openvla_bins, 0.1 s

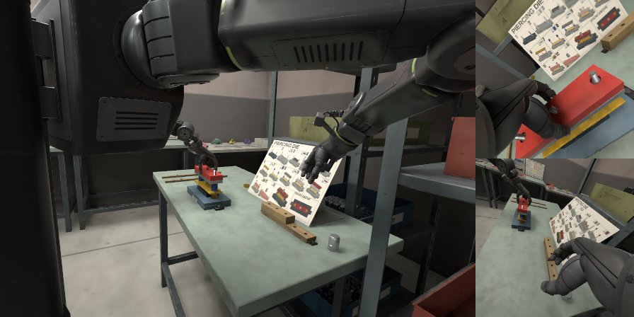R 182 46 583, -41 89 19, 9 -17 98, 40, tips 12 13 105, 20 65 106, 5 66 106, -8 34 55, -17 33 50. L -135 57 1028, -3 99 15, -88 4 -47, 50, tips 12 -8 105, 20 -70 105, 5 -70 105, -8 -35 47, -18 -35 43. Base. Camera 372, 4 -98 -18

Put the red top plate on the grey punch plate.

128 128 128 128 128 128 127 128 128 128 128 128 128 128 128 128 128 128 128 128 128 128 128 130 128 128 128 128 110 126 139 133 128 122 130 128 122 130 128 128 128 128 128 128 128 128 128
